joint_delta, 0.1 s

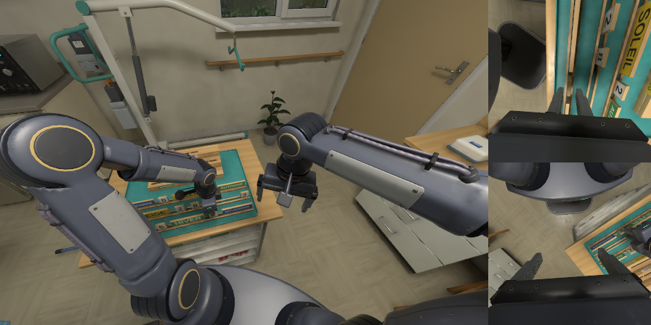R joints -29 16 23 100 -18 83 57, 309 -11 1025, 0 0 -100, 0 100 0, 110. L joints 9 14 9 129 -34 43 -34, 333 236 819, 0 0 -100, 86 51 0, 24. Torso joints 418. Base. Camera 49 23 1433, 66 19 -72, 27 -96 0

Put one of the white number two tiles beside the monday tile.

L500505498502495494504500 B500500500
